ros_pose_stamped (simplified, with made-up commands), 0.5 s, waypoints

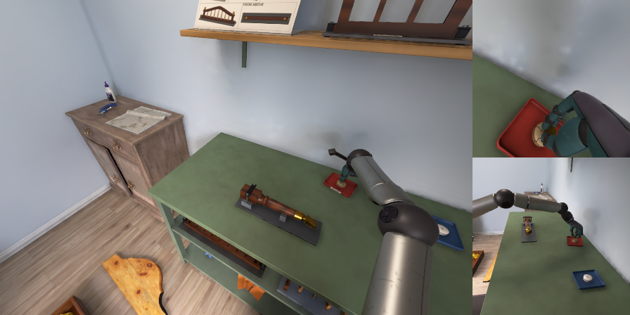R 842 58 48, 0 5 -100, 98 -20 -1, 7, tips 15 33 124, 23 48 124, 7 60 125, -10 43 56, -22 42 51. Base. Camera 18 196 705, 68 38 -63, 49 -87 0
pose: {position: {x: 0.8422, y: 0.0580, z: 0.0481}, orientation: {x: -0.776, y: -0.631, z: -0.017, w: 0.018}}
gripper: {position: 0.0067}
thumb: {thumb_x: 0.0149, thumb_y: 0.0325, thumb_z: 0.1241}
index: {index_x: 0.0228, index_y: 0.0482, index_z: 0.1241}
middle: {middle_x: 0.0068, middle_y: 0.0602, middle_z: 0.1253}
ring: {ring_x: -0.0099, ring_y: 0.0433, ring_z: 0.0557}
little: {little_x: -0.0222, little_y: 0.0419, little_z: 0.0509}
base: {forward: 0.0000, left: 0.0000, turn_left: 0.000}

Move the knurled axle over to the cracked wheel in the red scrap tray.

pose: {position: {x: 0.8420, y: 0.0573, z: 0.0500}, orientation: {x: -0.776, y: -0.631, z: -0.017, w: 0.017}}
gripper: {position: 0.0142}
thumb: {thumb_x: 0.0148, thumb_y: 0.0277, thumb_z: 0.1242}
index: {index_x: 0.0227, index_y: 0.0532, index_z: 0.1244}
middle: {middle_x: 0.0068, middle_y: 0.0648, middle_z: 0.1256}
ring: {ring_x: -0.0100, ring_y: 0.0430, ring_z: 0.0557}
little: {little_x: -0.0218, little_y: 0.0419, little_z: 0.0509}
base: {forward: -0.0001, left: -0.0001, turn_left: -0.001}
